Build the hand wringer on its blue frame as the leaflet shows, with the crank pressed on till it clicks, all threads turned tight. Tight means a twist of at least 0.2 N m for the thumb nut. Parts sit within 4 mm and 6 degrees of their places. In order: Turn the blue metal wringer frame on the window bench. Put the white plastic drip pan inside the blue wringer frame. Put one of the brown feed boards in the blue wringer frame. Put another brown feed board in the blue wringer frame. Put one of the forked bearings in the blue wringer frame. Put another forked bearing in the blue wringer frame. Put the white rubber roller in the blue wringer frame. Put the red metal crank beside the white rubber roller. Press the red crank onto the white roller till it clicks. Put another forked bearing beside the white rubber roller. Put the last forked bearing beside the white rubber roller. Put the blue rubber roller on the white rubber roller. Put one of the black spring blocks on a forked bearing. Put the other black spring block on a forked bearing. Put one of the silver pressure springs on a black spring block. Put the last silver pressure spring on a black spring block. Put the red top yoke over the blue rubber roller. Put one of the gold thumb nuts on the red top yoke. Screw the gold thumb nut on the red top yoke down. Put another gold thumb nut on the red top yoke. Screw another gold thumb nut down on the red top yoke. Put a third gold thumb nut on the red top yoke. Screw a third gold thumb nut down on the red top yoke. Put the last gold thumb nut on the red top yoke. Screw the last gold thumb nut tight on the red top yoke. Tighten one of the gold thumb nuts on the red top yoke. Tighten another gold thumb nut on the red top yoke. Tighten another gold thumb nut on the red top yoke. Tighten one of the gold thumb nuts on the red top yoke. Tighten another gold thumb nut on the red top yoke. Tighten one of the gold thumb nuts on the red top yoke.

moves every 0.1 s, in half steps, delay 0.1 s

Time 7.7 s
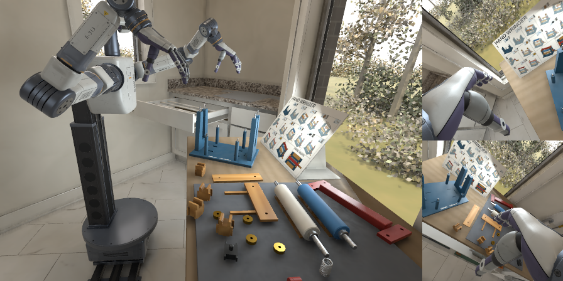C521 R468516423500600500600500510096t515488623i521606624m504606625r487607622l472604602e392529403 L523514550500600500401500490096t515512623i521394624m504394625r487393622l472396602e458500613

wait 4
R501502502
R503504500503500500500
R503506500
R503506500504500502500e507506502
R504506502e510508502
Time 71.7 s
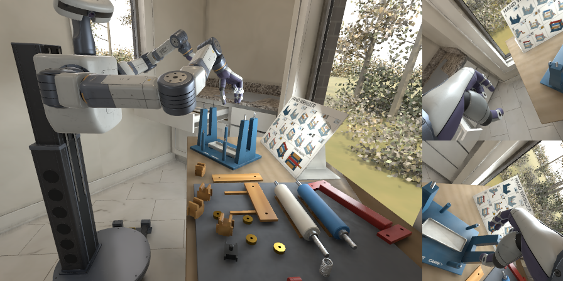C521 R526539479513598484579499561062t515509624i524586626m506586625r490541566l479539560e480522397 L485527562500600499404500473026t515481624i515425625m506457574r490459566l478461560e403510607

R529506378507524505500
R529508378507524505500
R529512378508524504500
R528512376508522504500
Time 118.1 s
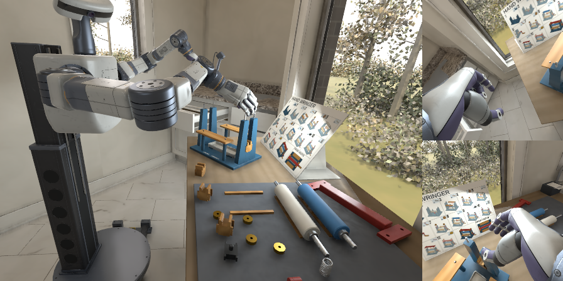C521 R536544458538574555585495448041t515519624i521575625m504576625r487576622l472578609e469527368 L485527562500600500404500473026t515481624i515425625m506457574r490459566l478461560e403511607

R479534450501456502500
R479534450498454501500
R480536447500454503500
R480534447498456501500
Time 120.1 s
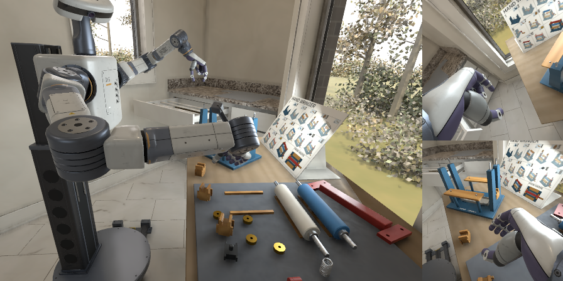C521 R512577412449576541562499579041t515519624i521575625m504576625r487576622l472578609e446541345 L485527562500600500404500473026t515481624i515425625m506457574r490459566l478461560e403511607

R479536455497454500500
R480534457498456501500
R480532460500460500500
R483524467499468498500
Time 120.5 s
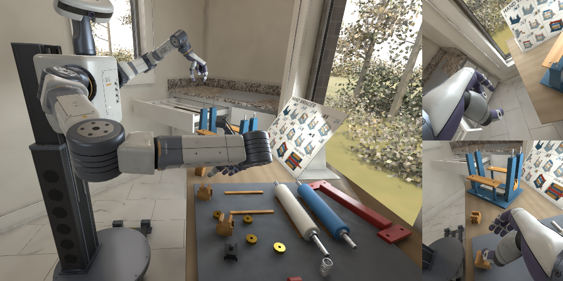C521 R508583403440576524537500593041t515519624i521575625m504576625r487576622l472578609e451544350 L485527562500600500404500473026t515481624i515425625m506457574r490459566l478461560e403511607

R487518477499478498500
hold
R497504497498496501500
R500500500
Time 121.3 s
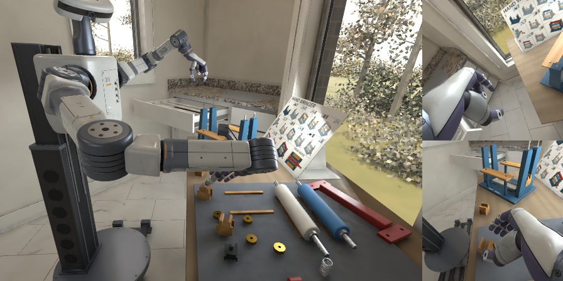C521 R506586399438576518528500596041t515519624i521575625m504576625r487576622l472578609e453544352 L485527562500600500404500473026t515481624i515425625m506457574r490459566l478461560e403511607

R500544497
R502544499
R500538500
R498534501
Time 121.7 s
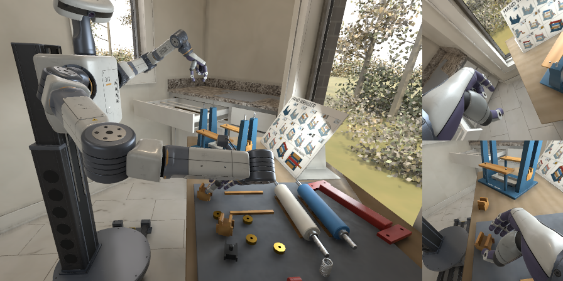C521 R506594399438576518528501596041t515519624i521575625m504576625r487576622l472578609e453547353 L485527562500600500404500473026t515481624i515425625m506457574r490459566l478461560e403511607

R500520500
hold
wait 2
Rt506505501i500493500
Rt505508501i500492500
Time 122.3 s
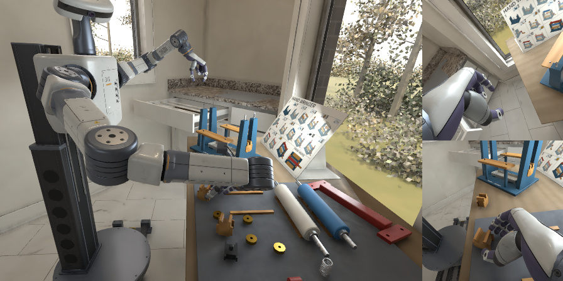C521 R506597399438576517528501596041t516519624i521575625m504576625r487576622l472578609e454548354 L485527562500600500404500473026t515481624i515425625m506457574r490459566l478461560e403511607

hold
hold
Rt501502499
Rt502503499i499498500
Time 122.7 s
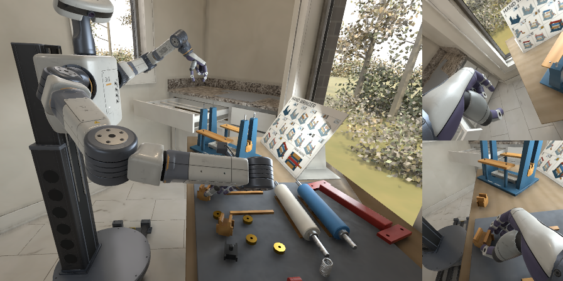C521 R506597399438576517528501596031t520526625i521568625m504576625r487576622l472578609e454548354 L485527562500600500404500473026t515481624i515425625m506457574r490459566l478461560e403511607

Rt502504498i499497500
Rt502505499i499496500
Ri499495499
Rt500504499i500494498
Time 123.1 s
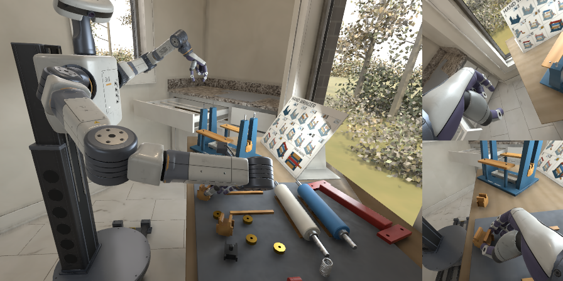C521 R506597399438576518528501596030t522527624i520568626m504576625r487576622l472578609e454548354 L485527562500600500404500473026t515481624i515425625m506457574r490459566l478461560e403511607

Rt499504499i500493497
hold
hold
R500486500
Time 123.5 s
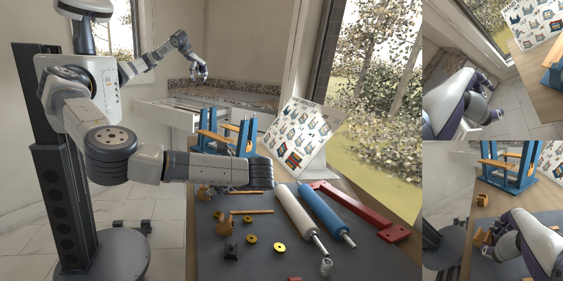C521 R506597399438576517528501596030t521526624i520567625m504576625r487576622l472578609e454548354 L485527562500600500404500473026t515481624i515425625m506457574r490459566l478461560e403511607

R500472500
R500458500
R498454501
R500456500
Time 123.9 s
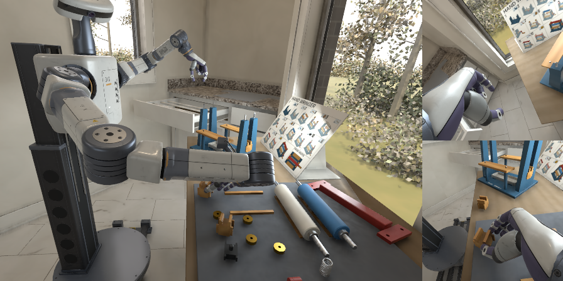C521 R506592399438576517528501596030t521526624i520566624m504576625r487576622l472578609e453546353 L485527562500600500404500473026t515481624i515425625m506457574r490459566l478461560e403511607

R500464500
R500478500
hold
hold
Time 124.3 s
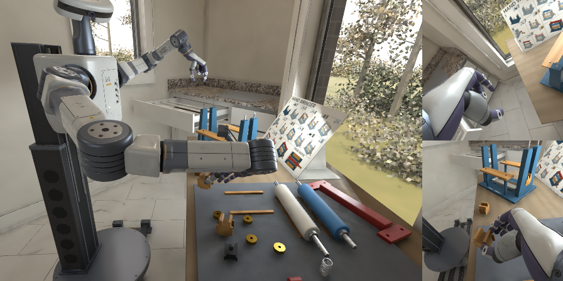C521 R506586399438576517528501596030t521526624i520566624m504576625r487576622l472578609e453545352 L485527562500600500404500473026t515481624i515425625m506457574r490459566l478461560e403511607

hold
R500478500e498484494
R500452500
R502418499
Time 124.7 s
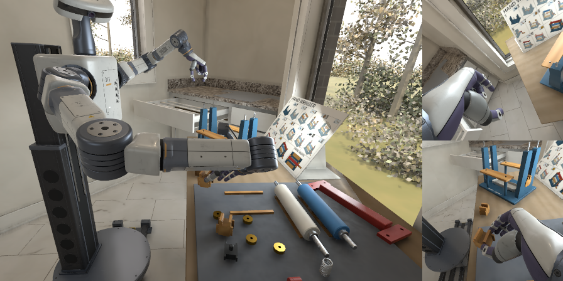C521 R506582399438576518528501596030t521526624i520566624m504576625r487576622l472578609e453542351 L485527562500600500404500473026t515481624i515425625m506457574r490459566l478461560e403511607

R500402500
R500394500
R500400500
R500420500e502468499
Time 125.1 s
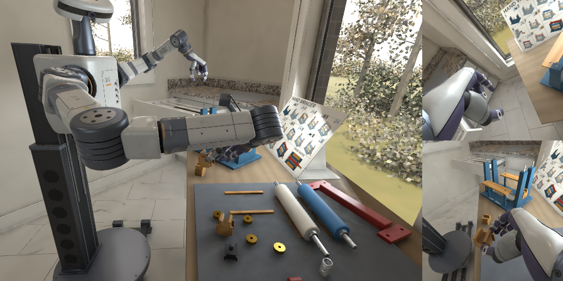C521 R506563399438576518528500596030t521526624i520566624m504576625r487576622l472578609e453536350 L485527562500600500404500473026t515481624i515425625m506457574r490459566l478461560e403511607

R500444500500500500500
R500470500
hold
hold
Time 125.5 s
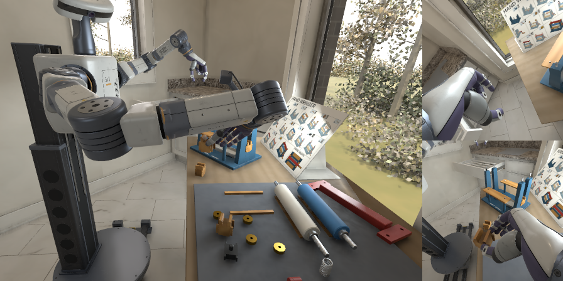C521 R506555399438577518528501596030t521526624i520566624m504576625r487576622l472578609e454533350 L485527562500600500404500473026t515481624i515425625m506457574r490459566l478461560e403511607

hold
R500498500 L500496500
R500484500e499482498 L500482500e500484500
R500466500e499466498 L500464500e502468499
R500450500e499456498 L500450500e503456500
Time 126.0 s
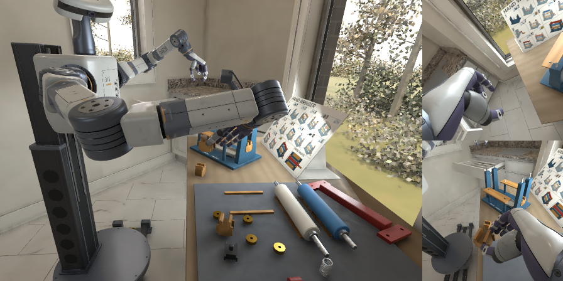C521 R506554399438576518528501596030t521526624i520566624m504576625r487576622l472578609e454530350 L485525562500600500404500473026t515481624i515425625m506457574r490459566l478461560e403508606

R499448498e500454500 L498448501e503452500
R500446500e500450500 L500446500e503450500
R500450500e499450498 L500450500e500450500
R500454500e499454498 L500456500e500454500
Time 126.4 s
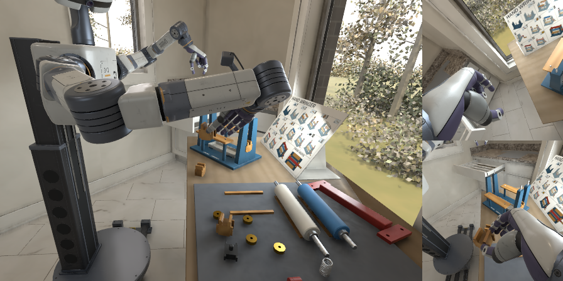C521 R506544399438576518528500596030t521526624i520566624m504576625r487576622l472578609e454521350 L485515562500600500404500473026t515481624i515425625m506457574r490459566l478461560e404499606

R500466500e499458498 L500466500e496458501
R500482500e499472498 Le496472501
R500494500
hold
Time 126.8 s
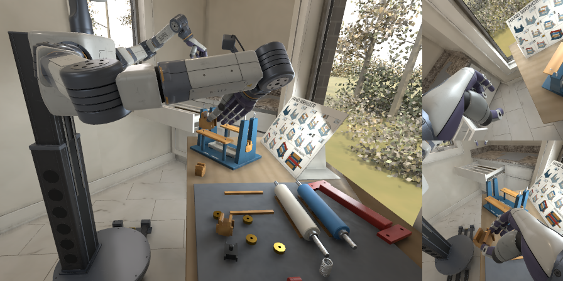C521 R506538399438577518528501596030t521526624i520566624m504576625r487576622l472578609e454515350 L485509562500600500404500473026t515481624i515425625m506457574r490459566l478461560e403493606

hold
hold
hold
B500500503
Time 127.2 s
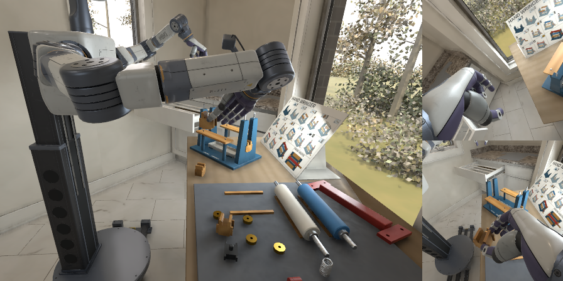C521 R506538399438576518528501596030t521526624i520566624m504576625r487576622l472578609e454515350 L485510562500600500404500473026t515481624i515425625m506457574r490459566l478461560e403493606

B500500512
B500500526
B500501540
B500501552
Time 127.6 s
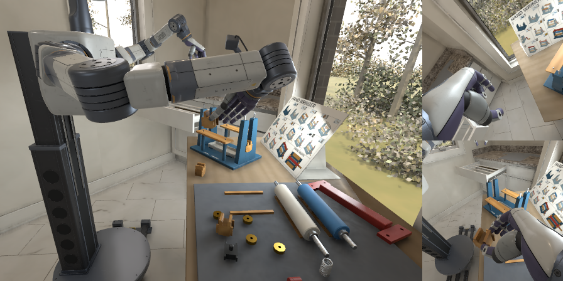C521 R509538405437576515523500597030t521526624i520566624m504576625r487576622l472578609e461515355 L481509567500600500405500468026t515481624i515425625m506457574r490459566l478461560e394493608

B500501562
B500501570
B501501575
B501501579
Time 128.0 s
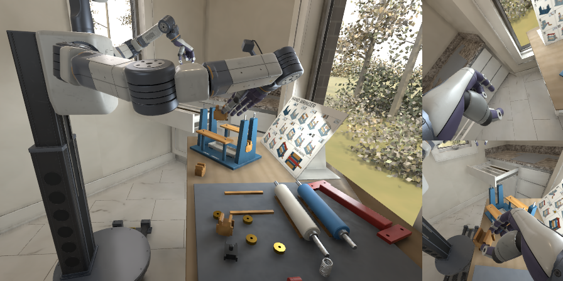C521 R518538432436576503505500600030t521526624i520566624m504576625r487576622l472578609e481515375 L460510586500600500413500451026t515481624i515425625m506457574r490459566l478461560e366493610

B500501579
B500501577
B500501572
B500501563
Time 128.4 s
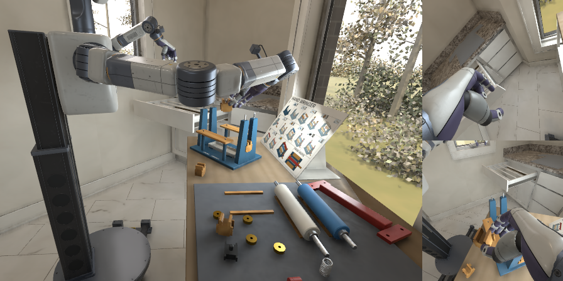C521 R522538465437576488482501598030t521526624i520566624m504576625r487576622l472578609e499515401 L432510603500600500426500433026t515481624i515425625m506457574r490459566l478461560e335493605

B501501554
B501500543
B500500529
B499500515
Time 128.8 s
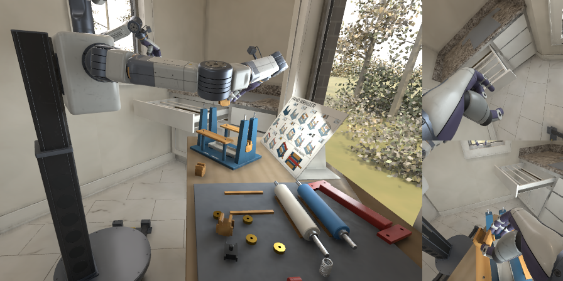C521 R521538487439576479468501595030t521526624i520566624m504576625r487576622l472578609e506515418 L411510610501600500436500423026t515481624i515425625m506457574r490459566l478461560e317493599

hold
hold
hold
hold
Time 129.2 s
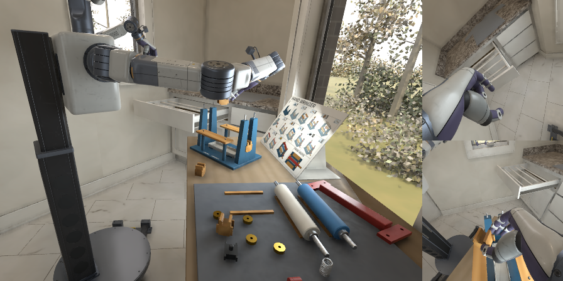C521 R521538489439577478467500594030t521526624i520566624m504576625r487576622l472578609e507515419 L409509610500600500438500422026t515481624i515425625m506457574r490459566l478461560e316493598

hold
hold
hold
hold
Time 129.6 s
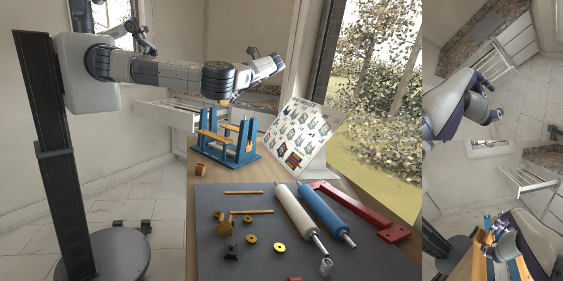C521 R521538489439577478467501594030t521526624i520566624m504576625r487576622l472578609e507515419 L409510610500600500438500422026t515481624i515425625m506457574r490459566l478461560e316493598

hold
hold
hold
R490498519500492500500
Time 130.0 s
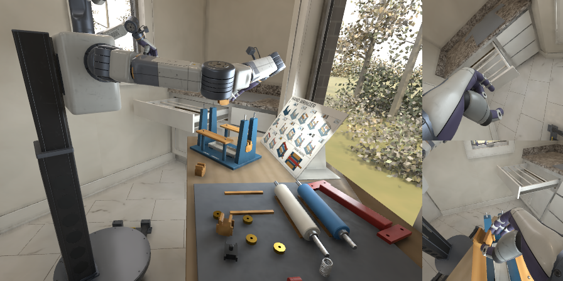C521 R521538489439576478467500594030t521526624i520566624m504576625r487576622l472578609e507515419 L409510610500600500438500422026t515481624i515425625m506457574r490459566l478461560e316493598

R481498539500484503500
R466496566498474504500
R461496581498468504500
R454496592498464504500
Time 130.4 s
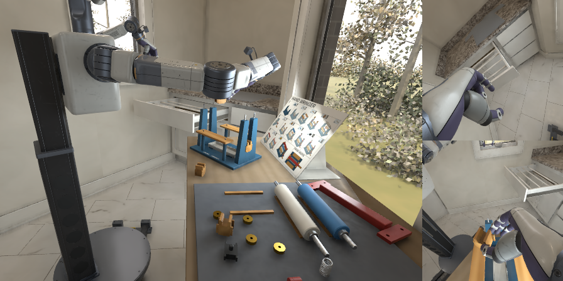C521 R516537499442575469454500589030t521526624i520566624m504576625r487576622l472578609e508516431 L409510610500600500438500422026t515481624i515425625m506457574r490459566l478461560e316493598

R452496593498464504500e498494623
R452496593497464505500e488484627
R455500586498464504500e480476620
R465526565498474504500e481490593
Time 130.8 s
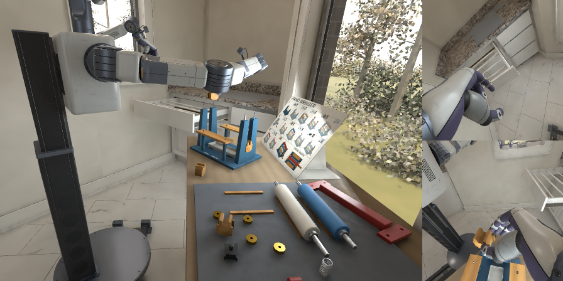C521 R507537516448573455434500575030t521526624i520566624m504576625r487576622l472578609e506513455 L409510610500600500438500422026t515481624i515425625m506457574r490459566l478461560e316493598

R479550538500484503500e485508554
R493560514
R500548503
R502530499
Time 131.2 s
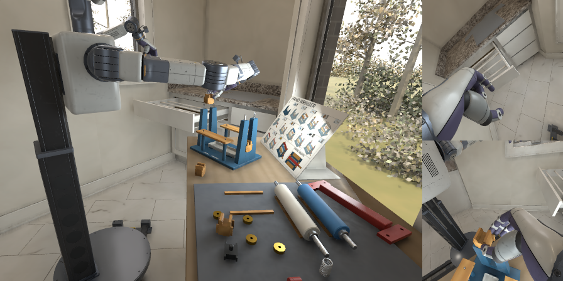C521 R505546521451572451429499570030t521526624i520566624m504576625r487576622l472578609e504516462 L409510610500600500438500422026t515481624i515425625m506457574r490459566l478461560e316493598

hold
hold
hold
hold
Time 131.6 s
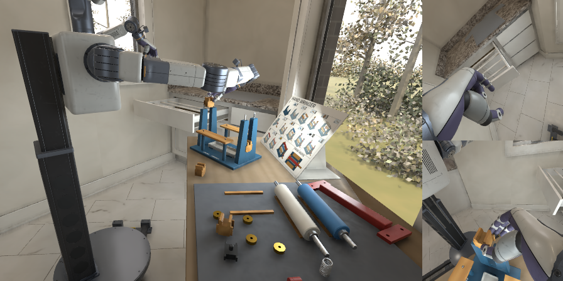C521 R504547521451572451429499570030t521526624i520566624m504576625r487576622l472578609e504517462 L409510610500600500438500422026t515481624i515425625m506457574r490459566l478461560e316493598

hold
R501500502
R500502503
R500506503
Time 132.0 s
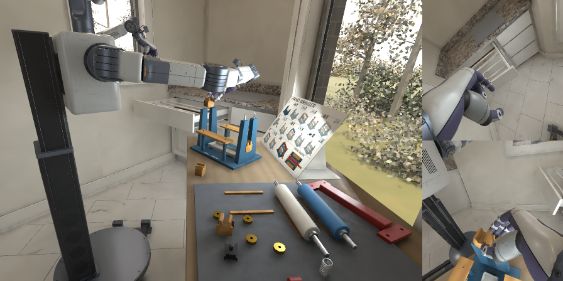C521 R505547521451572451429499570030t521526624i520566624m504576625r487576622l472578609e504517462 L409510610500600500438500422026t515481624i515425625m506457574r490459566l478461560e316493598

R498508501
R500510500
R500510500500498500500
hold
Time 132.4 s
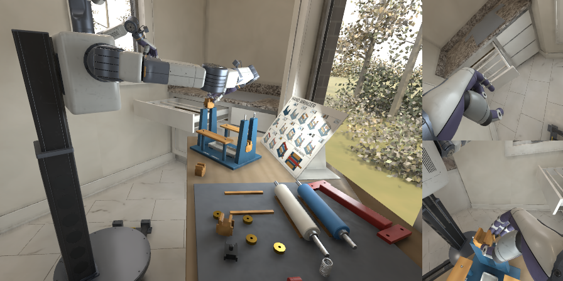C521 R505549521451572451429499570030t521526624i520566624m504576625r487576622l472578609e504517462 L409510610500600500438500422026t515481624i515425625m506457574r490459566l478461560e316493598

hold
hold
hold
R500504500
R499506498500502500500
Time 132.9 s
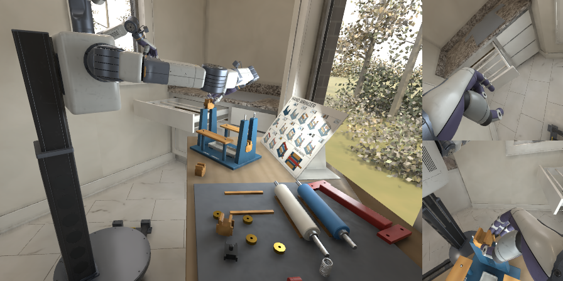C521 R505550521451572451428499570030t521526624i520566624m504576625r487576622l472578609e504518463 L409510610500600500438500422026t515481624i515425625m506457574r490459566l478461560e316493598

R499510498
R500508500
hold
hold
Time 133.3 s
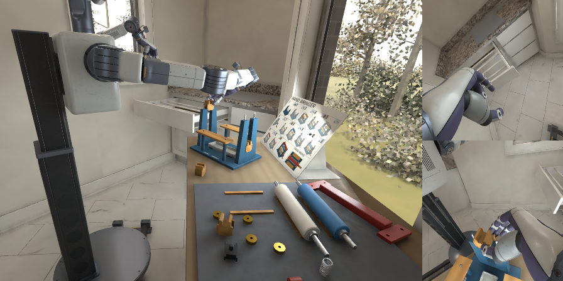C521 R505551521451572451429499570030t521526624i520566624m504576625r487576622l472578609e504518462 L409510610500600500438500422026t515481624i515425625m506457574r490459566l478461560e316493598

hold
R500520500
R500542500
R500562500
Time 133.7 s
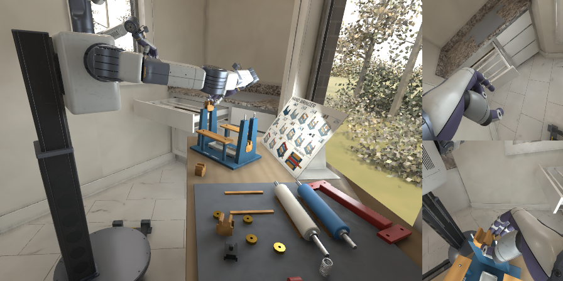C521 R504555521451572451429499570030t521526624i520566624m504576625r487576622l472578609e503520463 L409510610500600500438500422026t515481624i515425625m506457574r490459566l478461560e316493598

R502568499
R500568500
R500568500
R498568501
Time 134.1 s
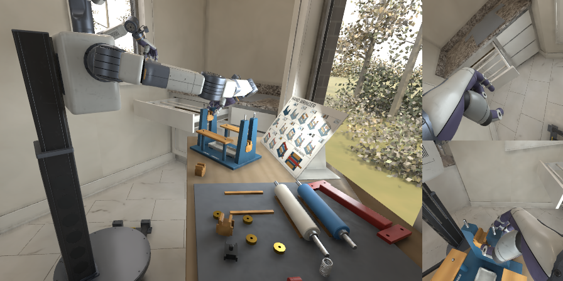C521 R504567521451572451429499570030t521526624i520566624m504576625r487576622l472578609e502526464 L409510610500600500438500422026t515481624i515425625m506457574r490459566l478461560e316493598

R500568500e488522517
R500566500
R500558500
R500548500
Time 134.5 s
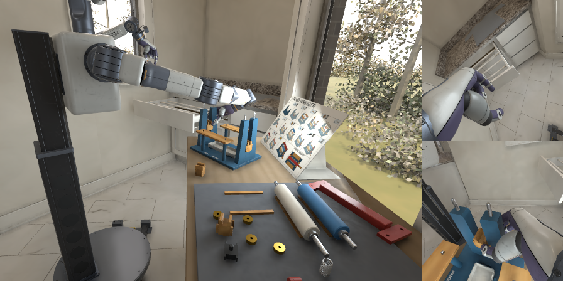C521 R505580521451572451429499570030t521526624i520566624m504576625r487576622l472578609e499531468 L409510610500600500438500422026t515481624i515425625m506457574r490459566l478461560e316493598

R500534500
R500518500
hold
hold
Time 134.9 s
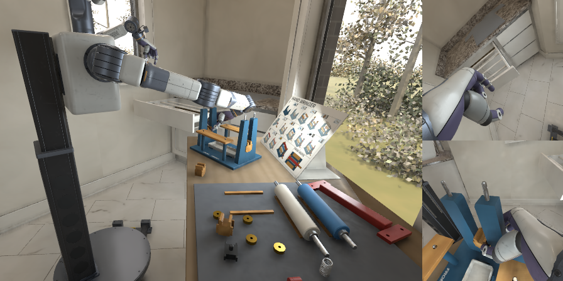C521 R504584521451572451429499570030t521526624i520566624m504576625r487576622l472578609e497533470 L409510610500600500438500422026t515481624i515425625m506457574r490459566l478461560e316493598

hold
R500486500t500501500i500500501
R500470500t500501500i500499500
R500446500t500498500i500502500m500502500r500502500l500502500
R500430500t500496500i500503499m500503500r500503500l500503500
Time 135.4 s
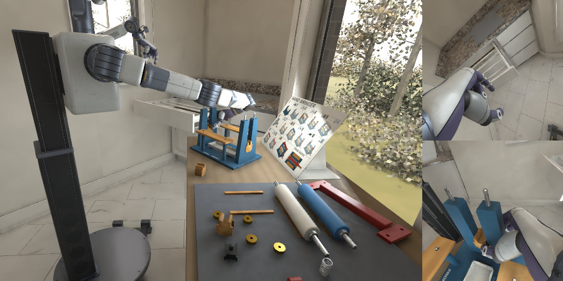C521 R504580521451572451429499570032t521525625i520568625m504576625r487576622l472578609e499531468 L409510610500600500438500422026t515481624i515425625m506457574r490459566l478461560e316493598

R502410499m500500499r500501500l500501500e522460477
R500400500t499496500i500504500m500498500r500499500l500499500e521452478
R500396500t497497500i500504501
R500404500t496497500i500504501
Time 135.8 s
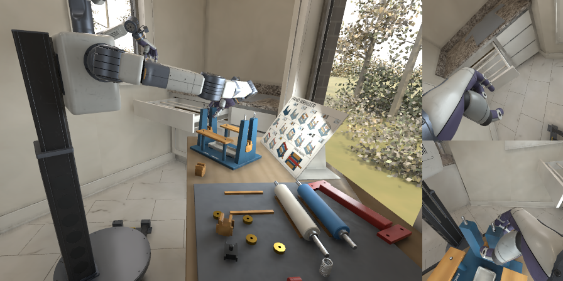C521 R505562521451572451429499570039t520520624i521572625m504576625r487577622l472579609e503523463 L409510610500600500438500422026t515481624i515425625m506457574r490459566l478461560e316493598

R500426500498500501500t496498500r500499500l500499500
R500450500t497499500
R500474500
hold
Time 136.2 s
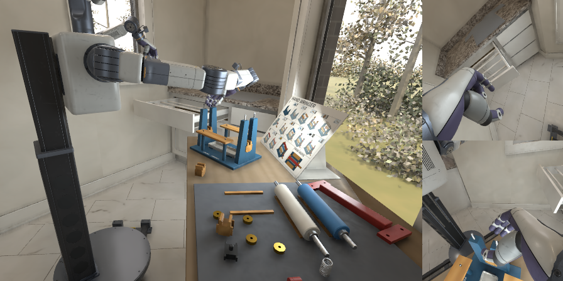C521 R504551521451572451429499570041t516519624i521575625m504575625r488576622l472578609e504518462 L409510610500600500438500422026t515481624i515425625m506457574r490459566l478461560e316493598

hold
hold
R500482500
R500462500
R500440500e504466499
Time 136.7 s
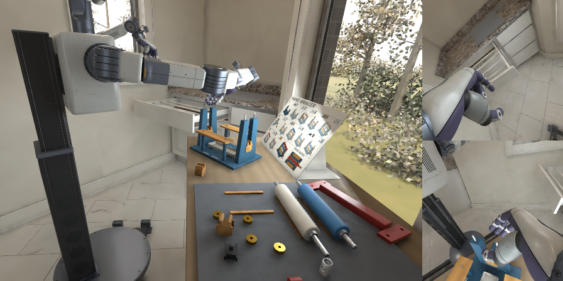C521 R505547521451572451429499570041t515519624i521575625m504575625r488576622l472578609e504517462 L409510610500600500438500422026t515481624i515425625m506457574r490459566l478461560e316493598

R500436500e503454497
R500442500e503456500
R500458500e502464499
R500476500e500480500
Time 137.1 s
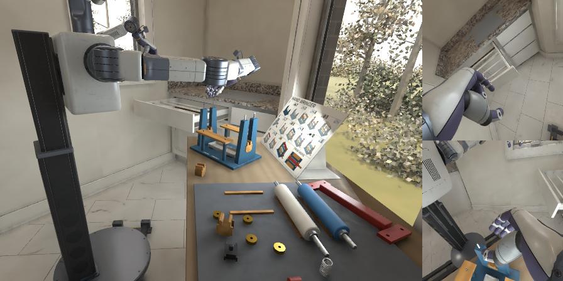C521 R504537521451572451429499570041t515519624i521575625m504575625r488576622l472578609e504509462 L409510610500600500438500422026t515481624i515425625m506457574r490459566l478461560e316493598

hold
hold
hold
B500500499
B500500489
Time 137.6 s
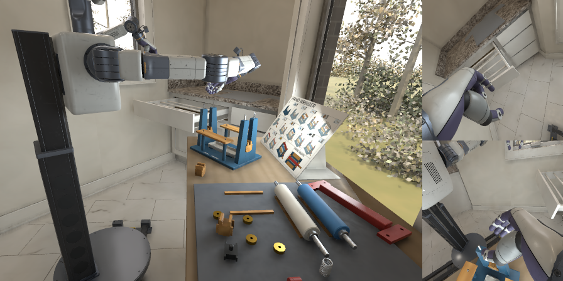C521 R505535521451572451429499570041t515519624i521575625m504575625r488576622l472578609e504508462 L409510610500600500437500422026t515481624i515425625m506457574r490459566l478461560e316493598

B500500472
B500500455
B500500446
B500500448
